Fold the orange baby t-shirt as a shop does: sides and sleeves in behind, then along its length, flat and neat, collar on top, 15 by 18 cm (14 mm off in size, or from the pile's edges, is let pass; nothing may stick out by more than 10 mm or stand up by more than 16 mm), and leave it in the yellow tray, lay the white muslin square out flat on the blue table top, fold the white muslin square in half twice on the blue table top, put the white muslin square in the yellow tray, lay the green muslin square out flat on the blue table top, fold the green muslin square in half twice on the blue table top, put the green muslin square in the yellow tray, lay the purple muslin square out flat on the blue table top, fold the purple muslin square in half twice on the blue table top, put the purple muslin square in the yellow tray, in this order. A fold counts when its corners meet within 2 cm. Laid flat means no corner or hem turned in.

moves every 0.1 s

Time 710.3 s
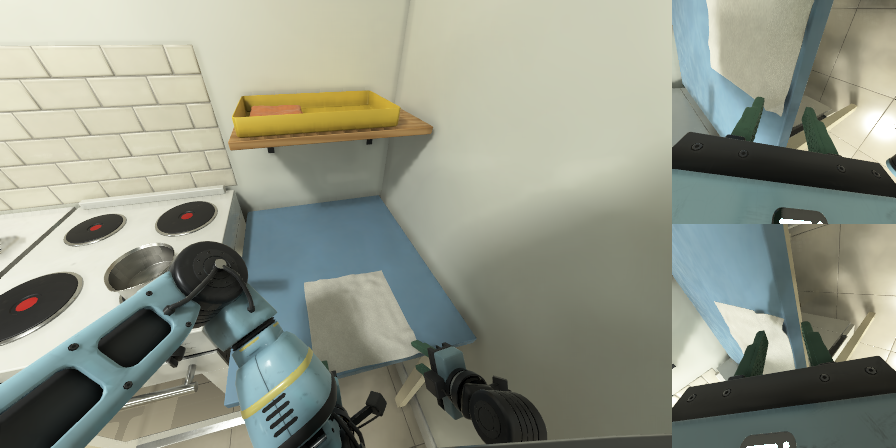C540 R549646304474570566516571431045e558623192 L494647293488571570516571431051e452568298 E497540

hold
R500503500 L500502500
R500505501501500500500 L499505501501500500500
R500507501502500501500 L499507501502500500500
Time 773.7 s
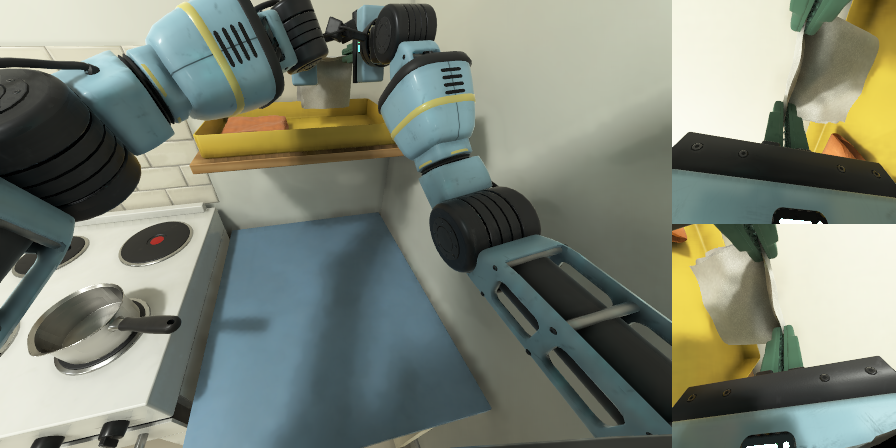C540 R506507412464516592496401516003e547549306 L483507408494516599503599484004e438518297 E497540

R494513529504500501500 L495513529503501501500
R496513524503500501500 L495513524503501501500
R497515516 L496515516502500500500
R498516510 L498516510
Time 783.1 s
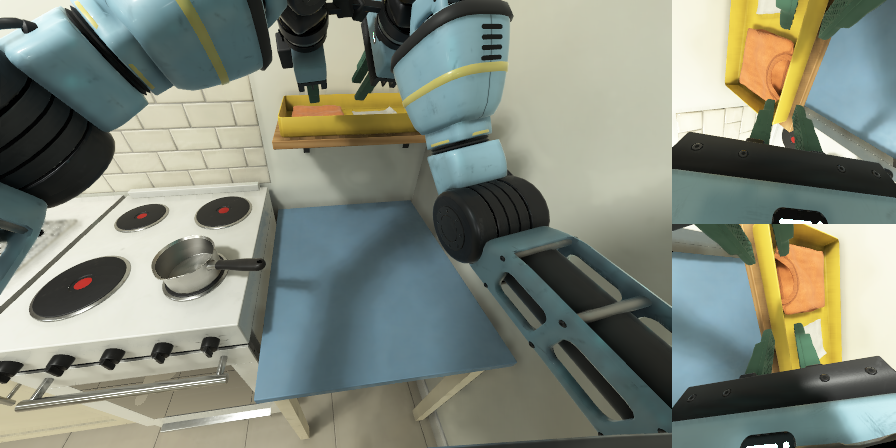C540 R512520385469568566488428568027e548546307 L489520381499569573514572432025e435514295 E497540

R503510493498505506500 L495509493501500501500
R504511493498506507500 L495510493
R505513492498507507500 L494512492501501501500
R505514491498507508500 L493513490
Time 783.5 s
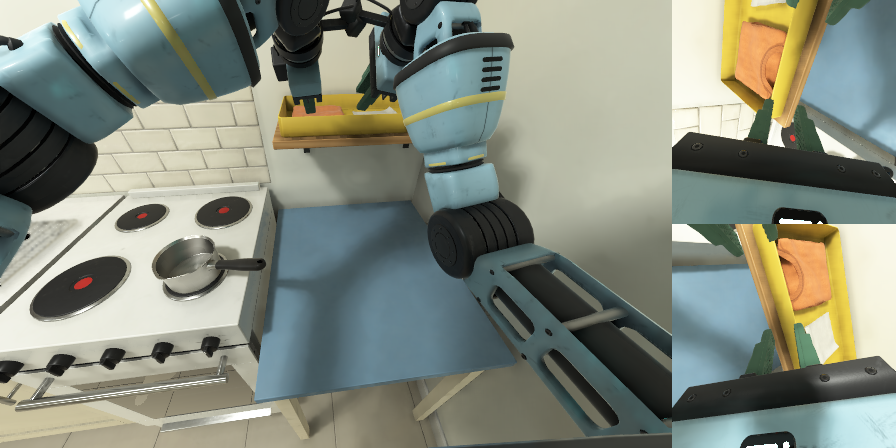C540 R514525381468567567501429570027e548554306 L486525378499567574513573433028e428516296 E497540

R505516490498508509500 L492514489
R506517489498509510500 L492515489501500501500
R507518488497510510500 L492517488
R507519487497510511500 L491518487501501501503
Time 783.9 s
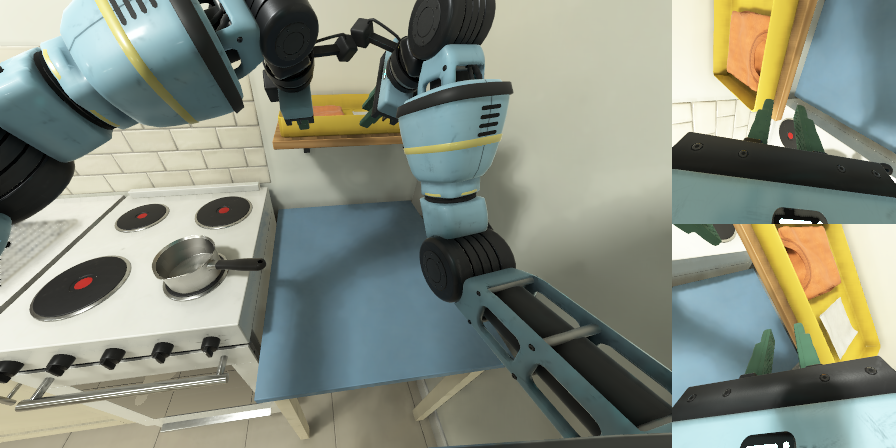C540 R516532376467564570520433571027e547566304 L483531373498566575512575434028e420520296 E497540

R507520487497511512500 L490519487501501501500
R507521486497511512500 L490519486502501501500
R507521486497511512500e499528489 L490520486e481506496
R508522486497512513500e504528489 L489520486501500502500
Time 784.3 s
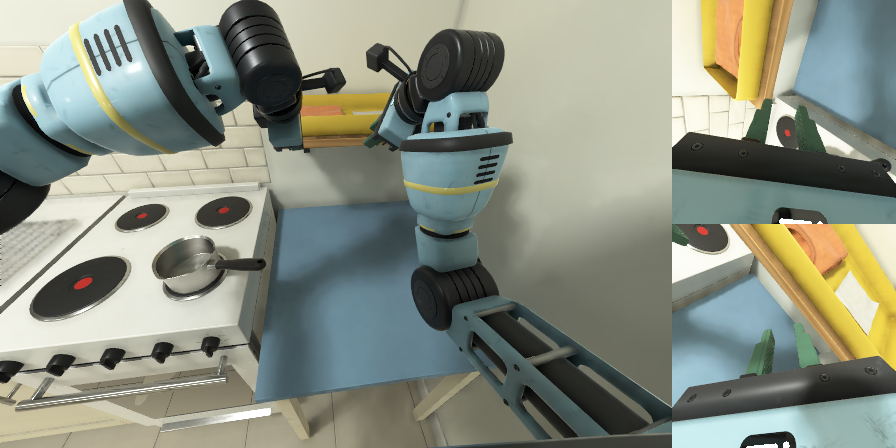C540 R519541370467561572543441569027e546578300 L479540367498564577510576436031e411524294 E497540

R509522485497512513500e503528487 L490520485501500502500
R508522485496512513500e502527486 L490521485501501501504
R508522485496512513500e500526485 L489521485502501501500
R508523486497511512500e501526484 L489521486
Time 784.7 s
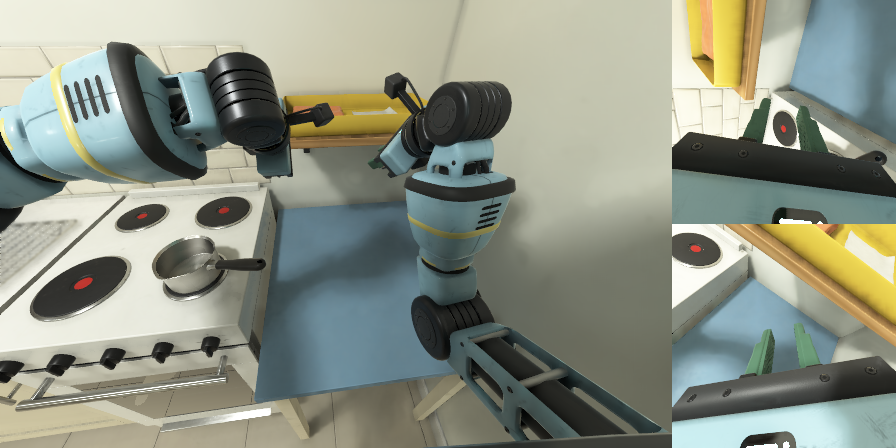C540 R523551364469558575566456561027e547590294 L474549361498562578508578438035e404527292 E497540

R508522486497511512500e499525482 L490520486501500501500
R508521486497511512500e497523481 L490519486501501502500
R508520486497511512500e500522482 L490519486501501502500
R507520487497510512500e506522483 L490518487501500501503
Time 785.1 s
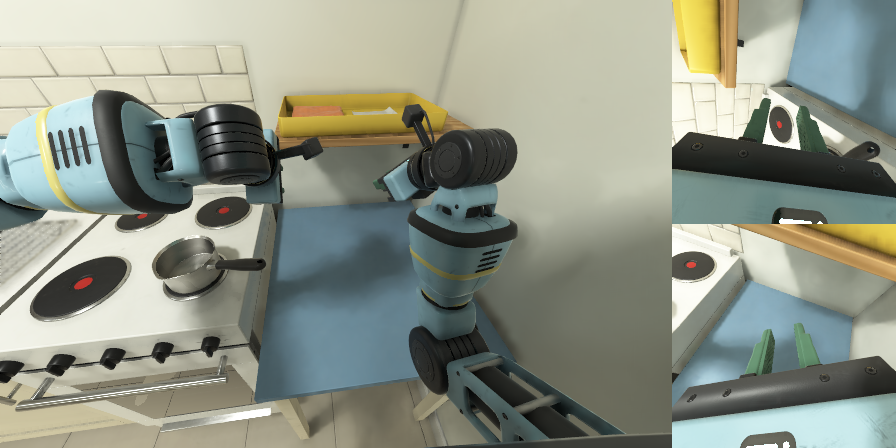C540 R526560358471555578581471551027e546601286 L470557355497561580505580440035e397531290 E497540

R507518488497510511500e503519483 L492517488501500501500
R507518489497509510500 L492517489501500501500
R506516489498509509500 L492515489501501501500
R505515490498508508500e500515483 L492513490501501501500
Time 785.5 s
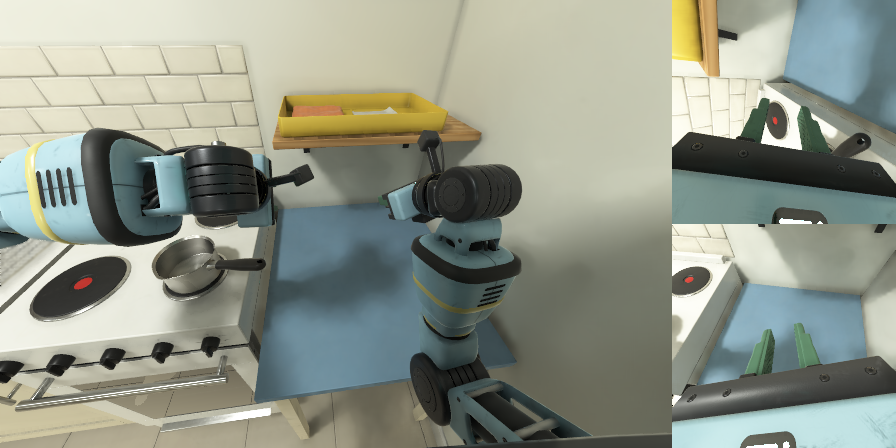C540 R529567353473554580591487539027e546609278 L466564350497559581504581441038e393535288 E497540

R505514491498507507500e502513485 L494512491501500501500
R505513492498506507500e500511486 L495511492501500501500
R504511493499506506500e500509488 L496510493
R503508495499505505500e504507491 L496508494
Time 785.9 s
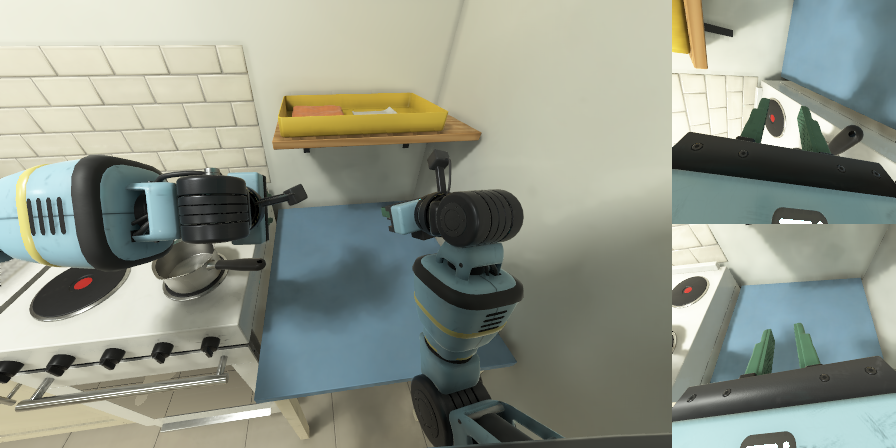C540 R531572350475553581595496531027e546614272 L464568347497558582503582442038e390537287 E497540

R502505497 L497505497
hold
hold
hold
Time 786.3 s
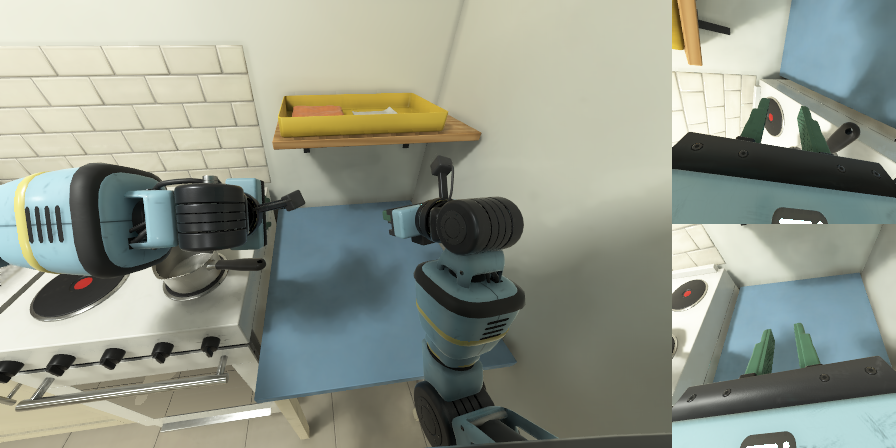C540 R532574349476553581596500528027e547615271 L463570346496558581503582442038e389538286 E497540

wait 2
B500502500
B500503500
B500504500
B500505500
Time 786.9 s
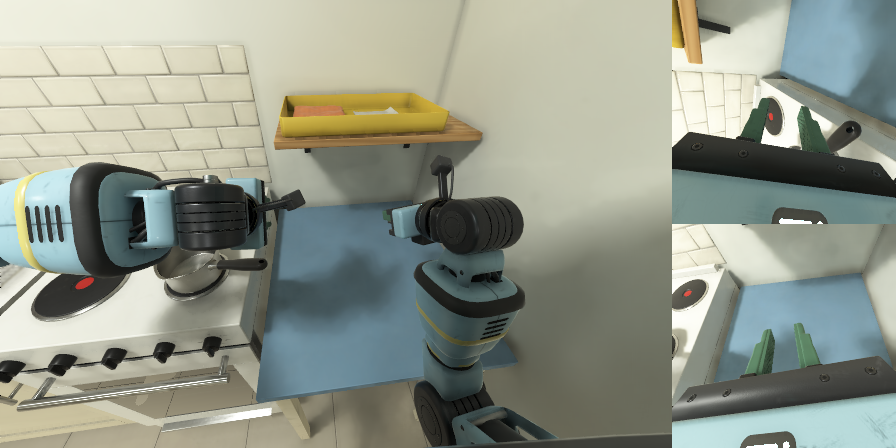C540 R532574349476553581596500528027e547615271 L463570346496558581503582442038e389538286 E497540

B500507500
B500508501
B500510501
B500511500
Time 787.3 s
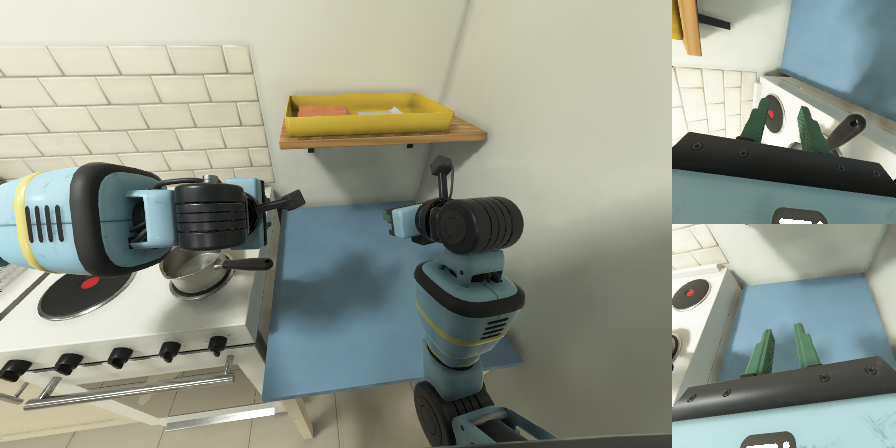C540 R532574349476553581596500528027e547615271 L463570346496558581503582442038e389538286 E497540

B499512500
B499512501
B500514501
B500515500
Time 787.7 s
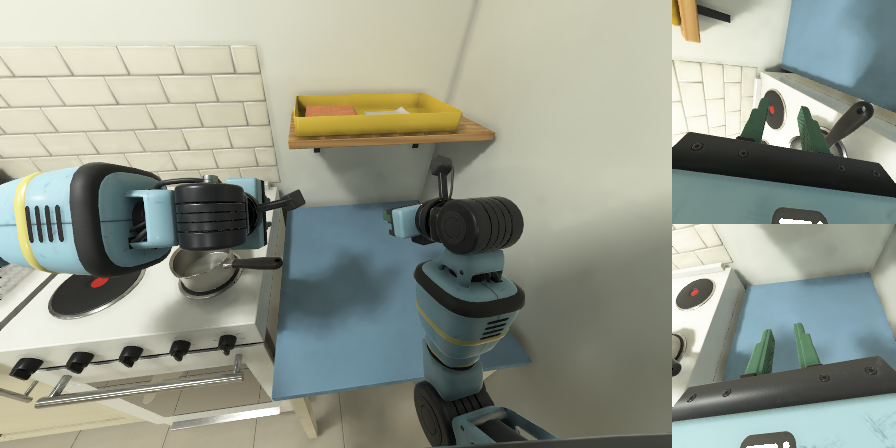C540 R532574349476553581596500528027e547615271 L463570346496558582503582442038e389538287 E497540

B500517500
B499518501
B499519501
B499519501
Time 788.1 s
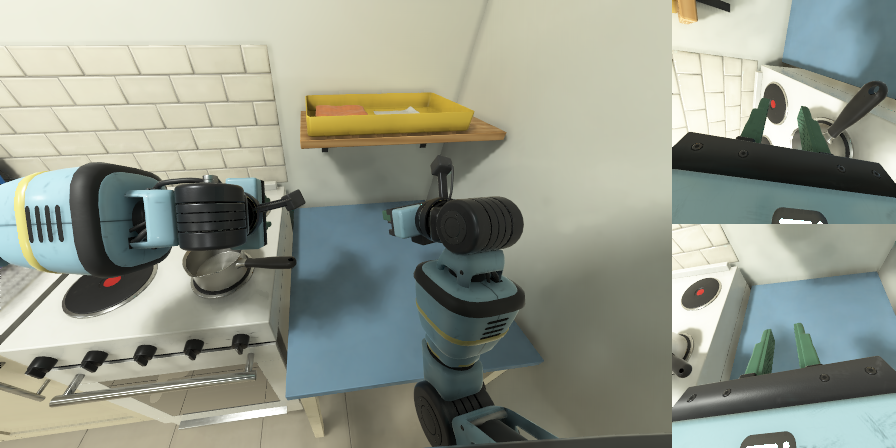C540 R532574349476553581596500528027e547615271 L463570346496558581503582442038e389538286 E497540

B500521500
B500522501
B500523501
B499524501
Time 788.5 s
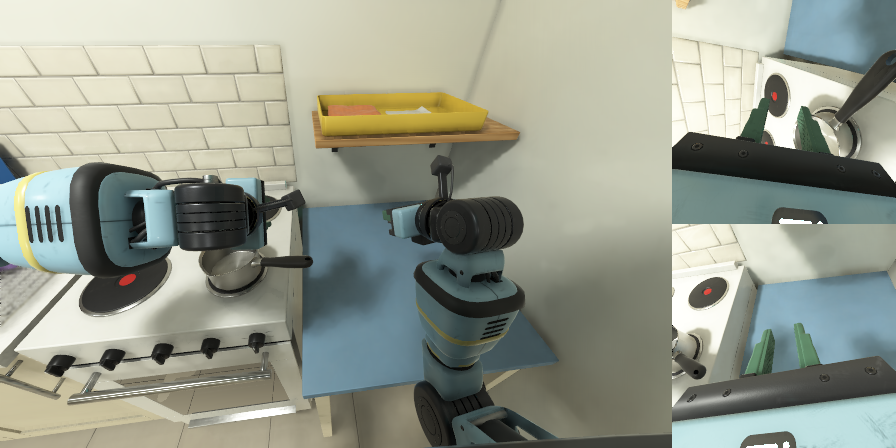C540 R532574349476553581596500528027e546615271 L463570345496558581503582442038e388538286 E497540

B499525501
B499526501
B499527501
B499528501
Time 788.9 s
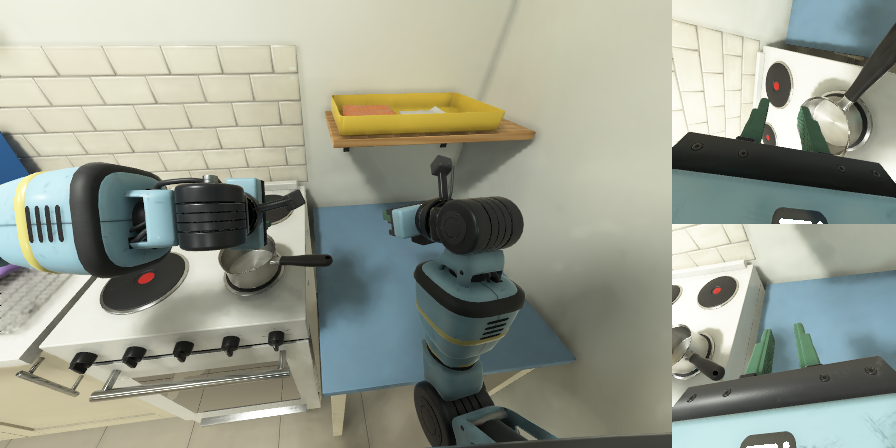C540 R532574349476553581596500528027e547615271 L463570346496558581503582442038e389538286 E497540

B499529501
B500530501
B500531501
B499532501
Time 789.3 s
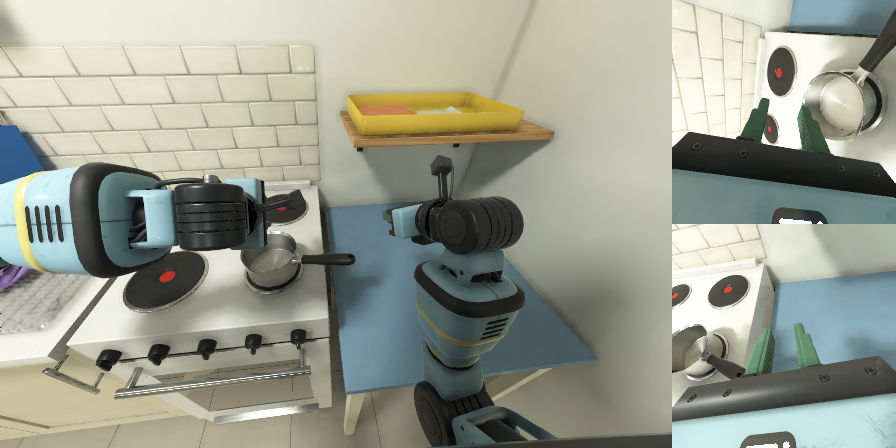C540 R532574349476553581596500528027e546615271 L463570346496558582503582442038e388538286 E497540

B499532501
B499533501
B499534501
B499535501
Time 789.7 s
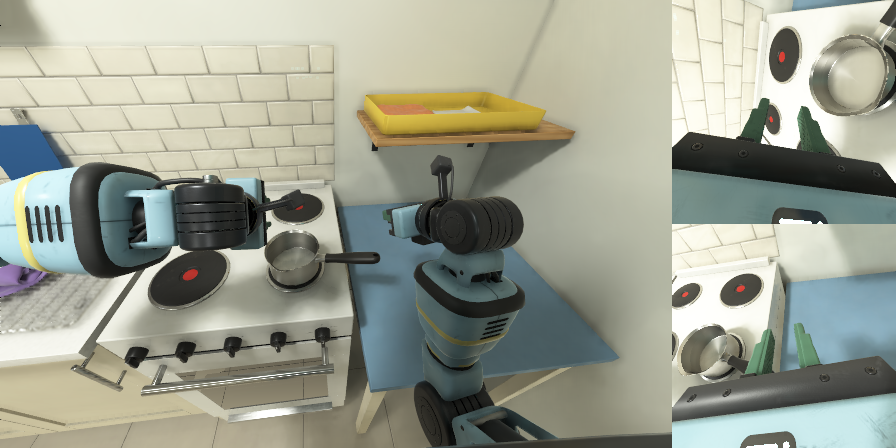C540 R532574349476553581596500528027e545615271 L463570346496558581503582442038e387538286 E497540

B499536501
B499536501
B499536502
B499537502
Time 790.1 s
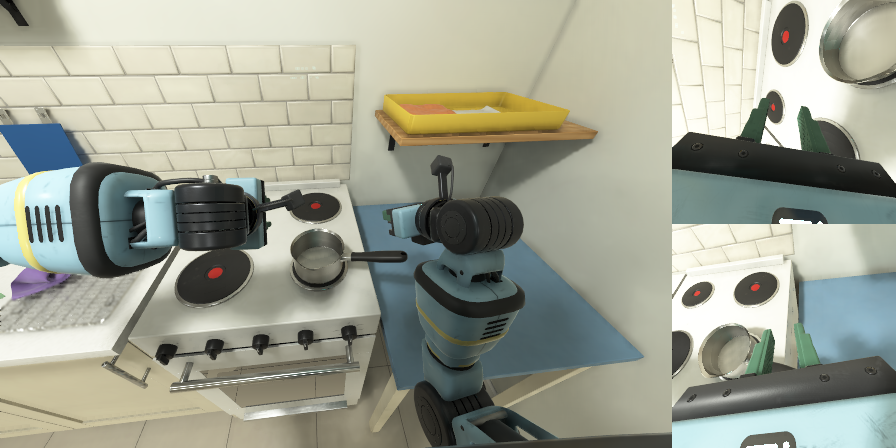C540 R532574349476553581596500528027e547615271 L463570346496558581503582442038e389538286 E497540

B499538501
B499539501
B499539501
B499539502
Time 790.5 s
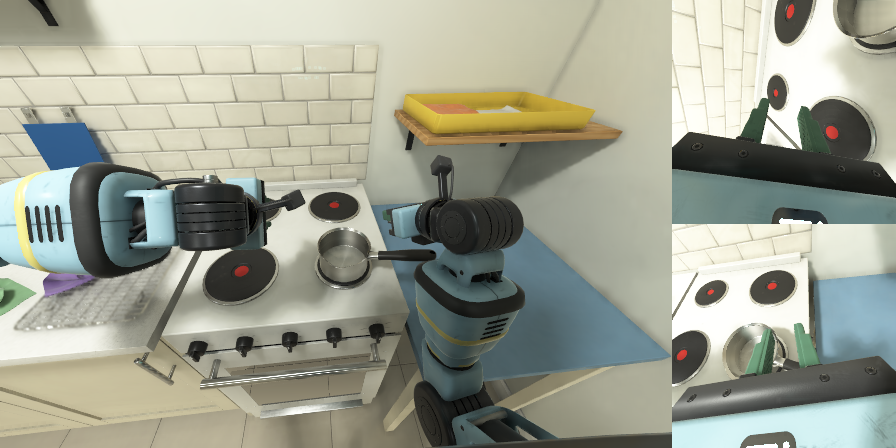C540 R532574349476553581596500528027e547615271 L463570346496558581503582442038e389538286 E497540

B499540502
B499540502
B499541501
B499541501
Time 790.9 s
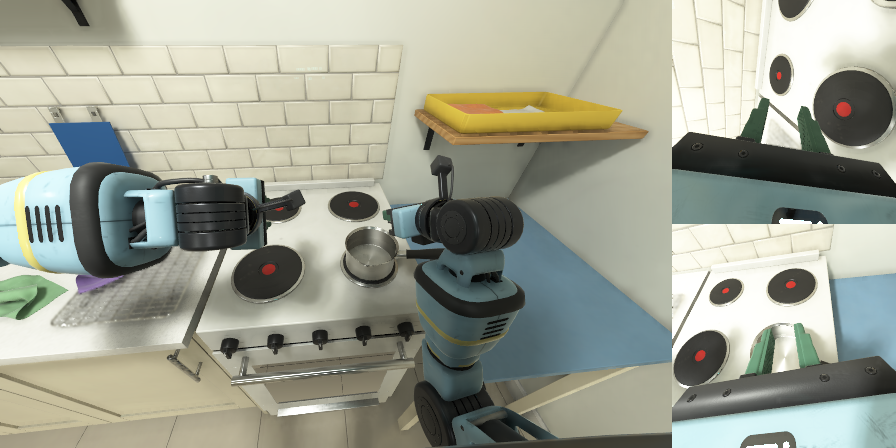C540 R532574349476553581596500528027e547615271 L463570346496558581503582442038e389538286 E497540

B499541501
B499541502
B498542502
B498542501
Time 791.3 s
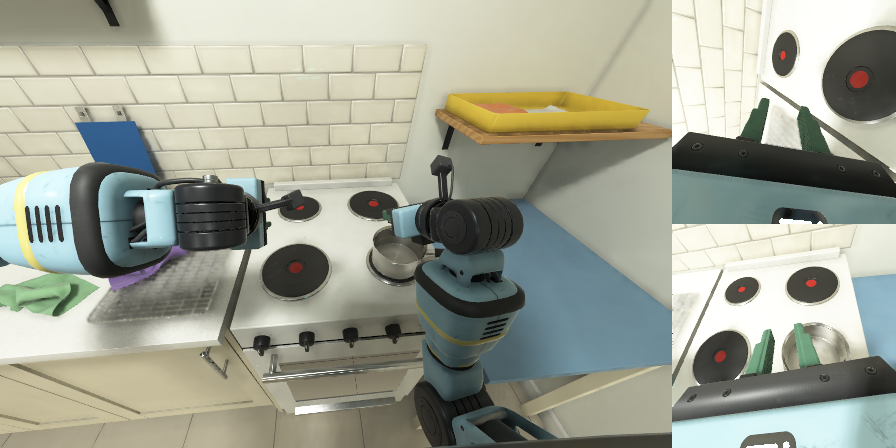C540 R532574349476553581596500528027e547615271 L463570346496558581503582442038e389538286 E497540

B499542501
B499542501
B499542502
B499542502
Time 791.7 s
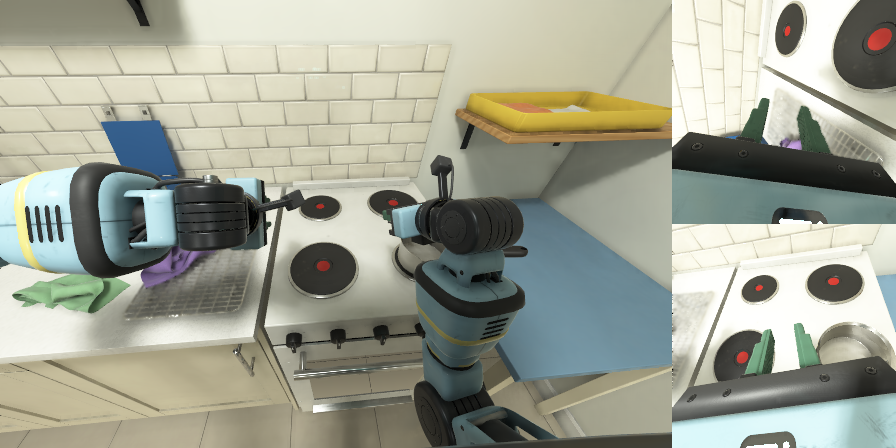C540 R532574349476553581596500528027e547615271 L463570346496558581503582442038e389538286 E497540

B499542502
B499542501
B499542501
B499542501
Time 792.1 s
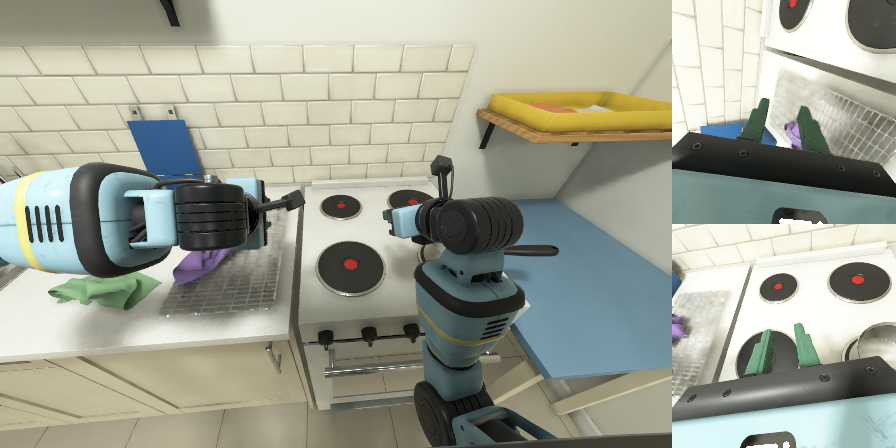C540 R532574349476553581596500528027e547615271 L463570346496558581503582442038e389538286 E497540

B499542502
B499542502
B499542502
B499541501
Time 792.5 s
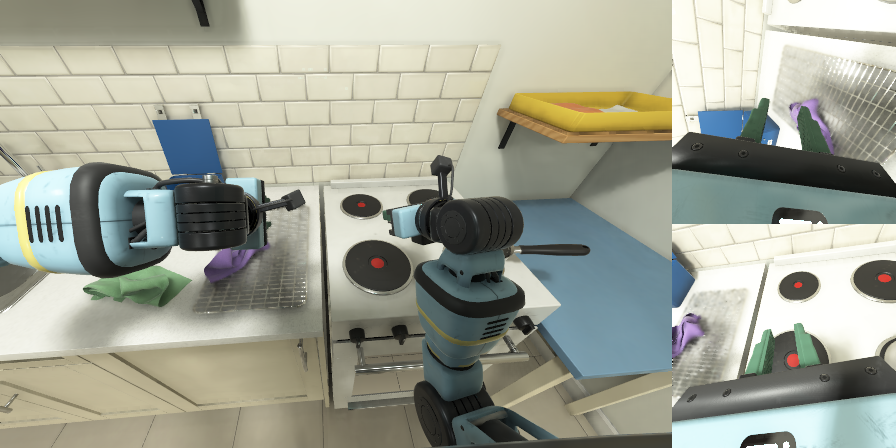C540 R532574349476553581596500528027e545615271 L463570346496558581503582442038e387538286 E497540

B499540501
B498540501
B498540502
B499540502
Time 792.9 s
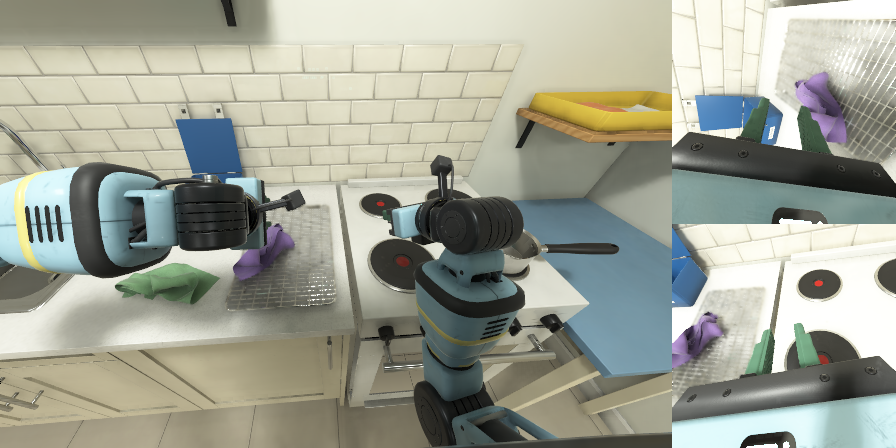C540 R532574349476553581596500528027e545615270 L463570346496558581503582442038e387538286 E497540

B499539501
B499539501
B499538501
B499538502
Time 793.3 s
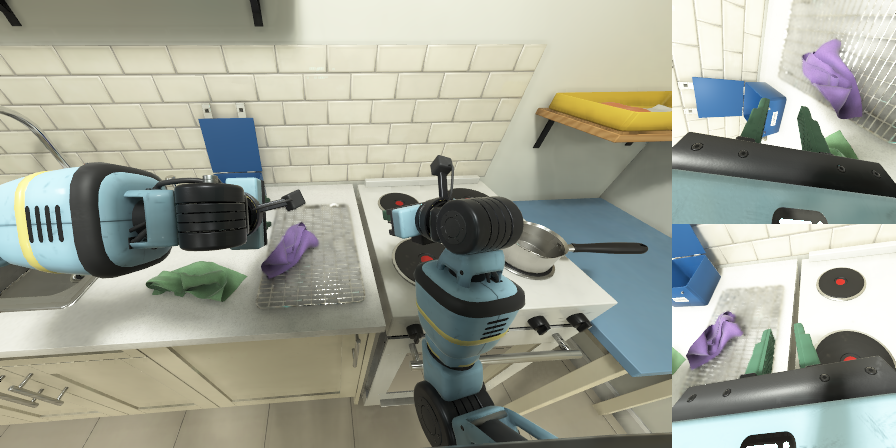C540 R532574349476553581596500528027e547615271 L463570346496558581503582442038e389538286 E497540

B499537501
B499536501
B499536501
B499535502
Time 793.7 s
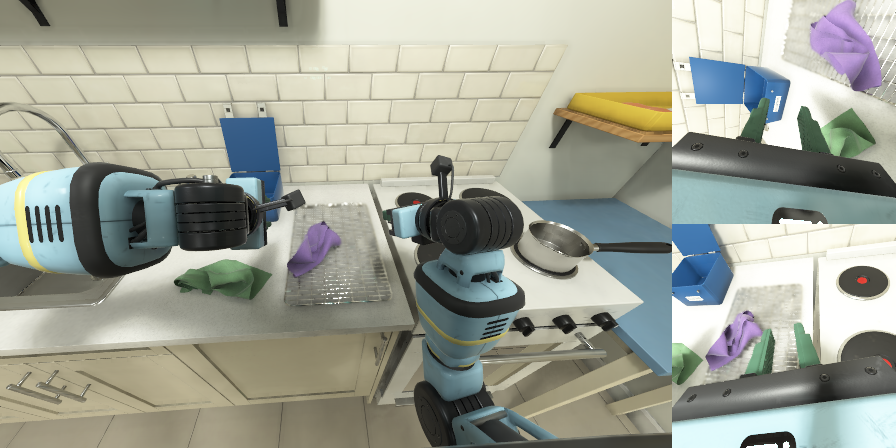C540 R532574349476553581596500528027e547615271 L463570346496558581503582442038e389538286 E497540

B499534501
B499534501
B499533501
B499532501
